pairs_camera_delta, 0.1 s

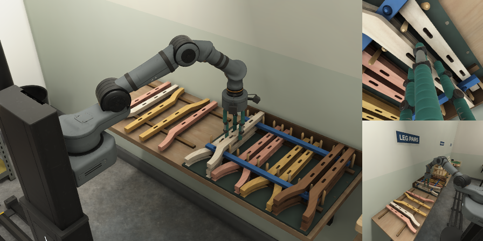R 218 55 1792, 5 82 57, -74 -35 57, 47. Base. Camera 1159, -5 -82 -57

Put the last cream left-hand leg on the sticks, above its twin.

grip=+12 | base forward=+0 left=+0 turn_left=+0.0
